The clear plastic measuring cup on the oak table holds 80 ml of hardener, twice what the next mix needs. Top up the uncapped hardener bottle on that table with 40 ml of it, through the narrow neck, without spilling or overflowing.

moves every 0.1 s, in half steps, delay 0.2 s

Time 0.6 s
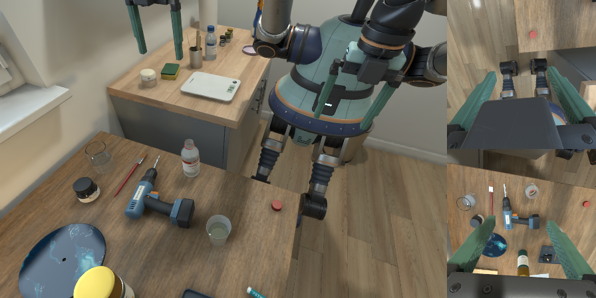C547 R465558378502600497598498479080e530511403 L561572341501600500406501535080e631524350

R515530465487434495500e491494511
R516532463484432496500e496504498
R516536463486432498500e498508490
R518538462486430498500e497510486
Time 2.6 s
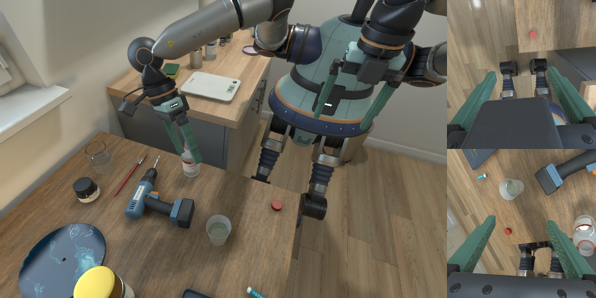C547 R482605339534588467436547560080e524530385 L561572341501600500406501535080e631524350

R514550471465440516500e493540480
R513548475464442517500e493538482
R513548475462442519500e495544481
R512548477461442520500e492540483
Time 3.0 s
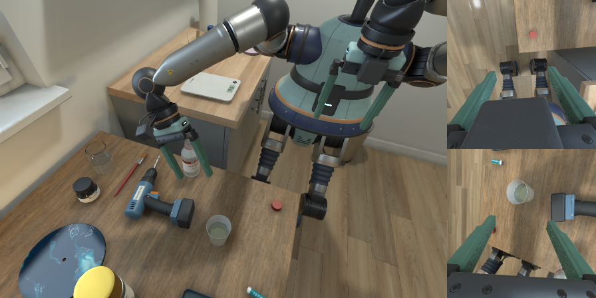C547 R485615333540583462413547513080e523539380 L561572341501600500406501535080e631524350

R513546479461444520500e494542484
R512544481459444520500e495544487
R512544481458446521500e489544489
R510540482460450522500e492546488
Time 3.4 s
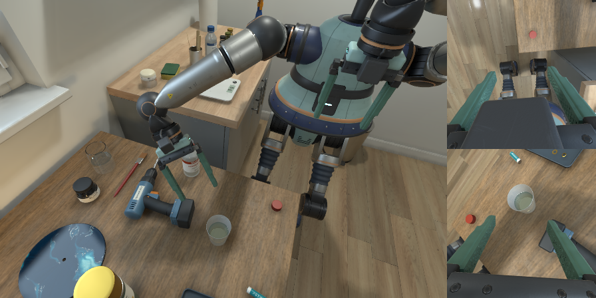C547 R488625329545578456412530464080e521548377 L561572341501600500406501535080e631524350

R510536487463454521500e498542490
R508532491471464516500
R505532493483480510500
R504522495491492505500
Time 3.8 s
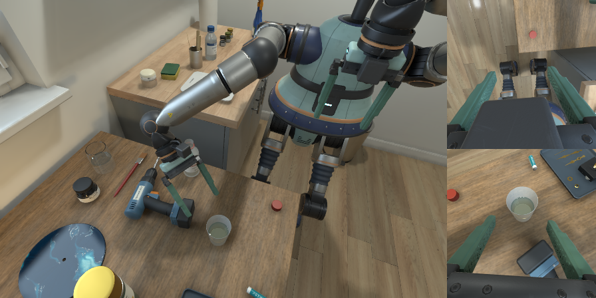C547 R490633326549573452427504431080e520557375 L561572341501600500406501535080e631524350

R503510499497498501500
hold
hold
R507508494
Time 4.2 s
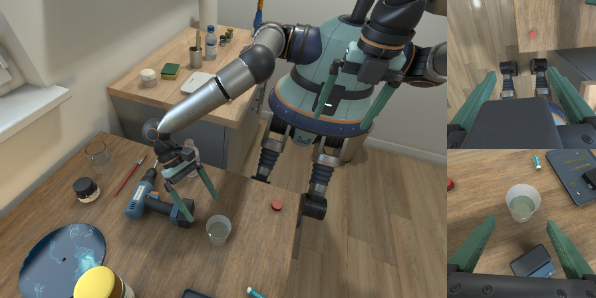C547 R490636325550572451430500428080e519559375 L561572341501600500406501535080e631524350

R513518484
R523530477
R529540473e522538490
R533546468
R533548468
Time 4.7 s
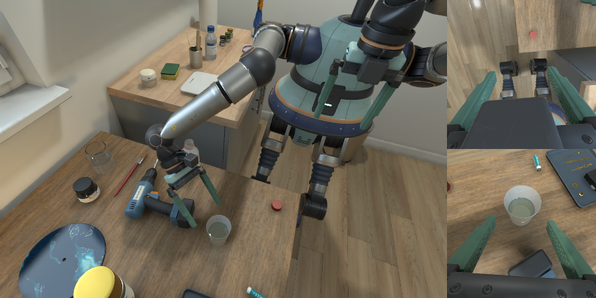C547 R494641321550572452430500429080e522564374 L561572341501600500406501535080e630524350

R530544469
R530544471
R525536476
R518524484
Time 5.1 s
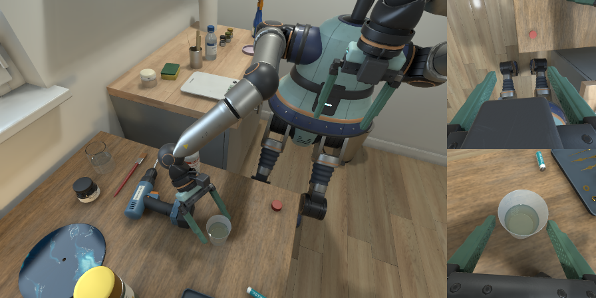C547 R501651314550572452430500428080e524572373 L561572341501600500406501535080e631524350

R508512491
hold
hold
hold
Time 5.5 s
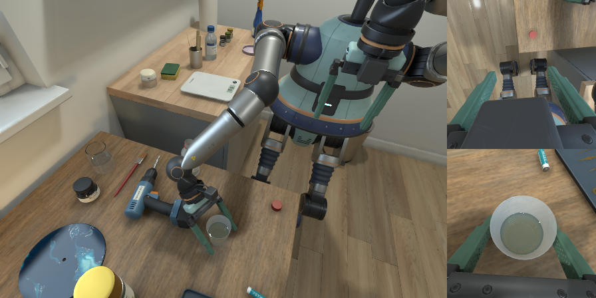C547 R504656311550572452430500428080e524574373 L561572341501600500406501535080e631524350

hold
R500500500500500500497
hold
R500500500500500500497
hold
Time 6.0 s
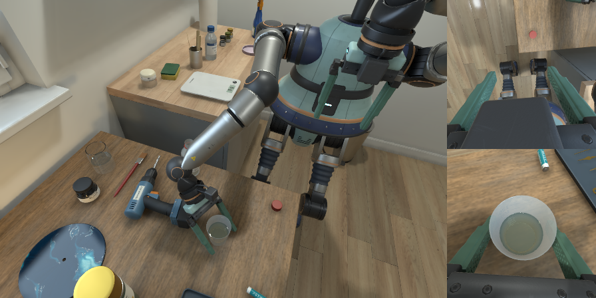C547 R504656311550572451430500429077e524574373 L561572341501600500406501535080e631524350

R500500500500500500497
hold
R500500500500500500497
hold
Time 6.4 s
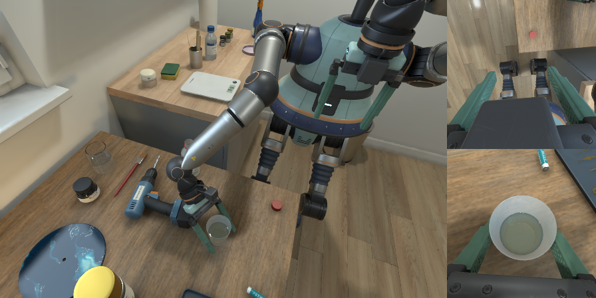C547 R504656311550572451430500429071e524574373 L561572341501600500406501535080e631524350

R500500500500500500497
hold
R500500500500500500497
hold
